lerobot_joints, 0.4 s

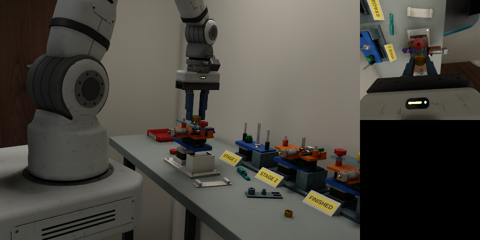R joints -14 17 122 0 41 116, 469 103 153, -1 0 -100, -98 21 1, 28. Torso joints 471. Base. Camera -233 -660 349, 63 75 -20, 77 -64 5
{"j1.pos": -14.0, "j2.pos": 17.2, "j3.pos": 122.1, "j4.pos": 0.3, "j5.pos": 41.3, "j6.pos": 116.1, "grip.pos": 26, "t1.pos": 471.1, "forward.pos": 0.0, "left.pos": 0.0, "turn_left.pos": 0.0}

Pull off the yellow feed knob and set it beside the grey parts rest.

{"j1.pos": -14.0, "j2.pos": 17.7, "j3.pos": 122.3, "j4.pos": 0.3, "j5.pos": 40.7, "j6.pos": 116.1, "grip.pos": 0, "t1.pos": 471.2, "forward.pos": 0.0, "left.pos": 0.0, "turn_left.pos": 0.0}
